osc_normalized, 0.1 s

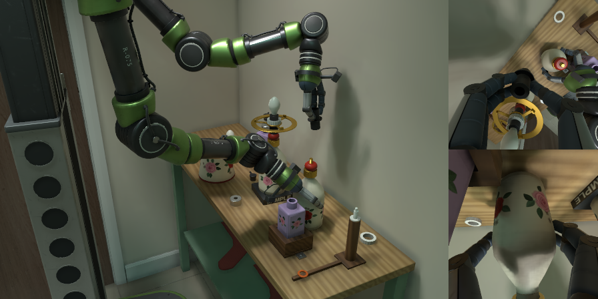R 579 -118 93, 66 17 -73, -26 97 0, 84, tips 0 -51 145, 12 51 146, -12 51 147. L 622 -38 323, 20 5 -98, -68 -71 -18, 18, tips 0 17 144, 12 -18 146, -12 -18 146. Base. Camera 90 -1108 792, 21 87 -44, 97 -25 -3

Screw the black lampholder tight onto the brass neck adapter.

[0.000, 0.000, 0.000, 0.000, 0.000, 0.000, -0.10, 0.000, 0.000, 0.000, 0.000, 0.000, 0.000, 0.000, 0.000, 0.000, -0.052, -0.093, -0.030, 0.004, 0.048, -0.030, 0.96, 0.000, 0.000, 0.000, 0.000, 0.000, 0.000, 0.000, 0.000, 0.000, 0.000, 0.000, 0.000]
